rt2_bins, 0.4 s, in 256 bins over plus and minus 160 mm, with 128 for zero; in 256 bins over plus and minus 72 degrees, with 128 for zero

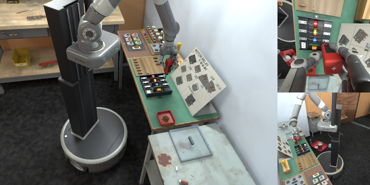R 439 298 223, 6 7 -100, 70 71 9, 36, tips 0 -13 178, 30 25 182, 0 45 182, -30 30 182. Base. Camera 702 -803 1081, -26 65 -72, 89 45 9

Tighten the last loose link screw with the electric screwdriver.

0 129 129 118 128 128 128 221 128 128 128 128 128 128 128 128 128 128 128 128 128 128 128
